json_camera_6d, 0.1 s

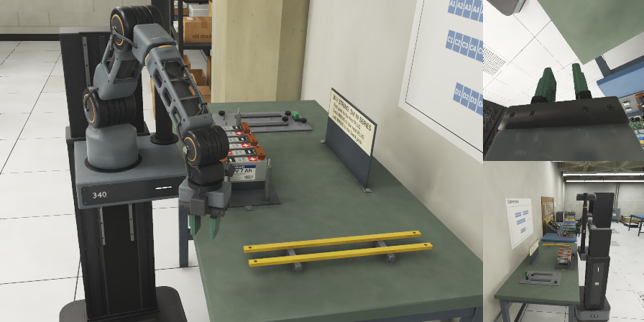R -76 140 1057, -4 91 42, 96 14 -22, 30. Base. Camera 739, 4 -90 -42
{"arm": {"position": [-0.076, 0.140, 1.057], "rotation": [0.261, -0.398, 0.879, 0.965, 0.143, -0.221], "gripper": 0.030}, "base": [0.000, 0.000, 0.000]}

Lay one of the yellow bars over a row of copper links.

{"arm": {"position": [-0.075, 0.138, 1.059], "rotation": [0.261, -0.394, 0.881, 0.965, 0.142, -0.222], "gripper": 0.030}, "base": [0.008, 0.000, -0.008]}
